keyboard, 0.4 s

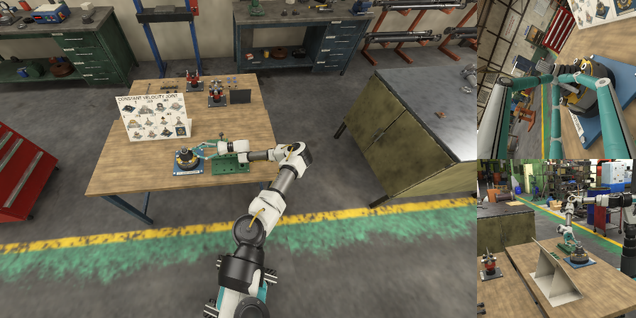R -265 867 638, -99 12 -2, 12 99 1, 10, tips 0 -13 199, 9 5 198, -9 5 199. Base. Head -76 56. Camera 990, 0 83 55, 100 0 0

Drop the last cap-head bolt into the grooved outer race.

> d1 f5 x10
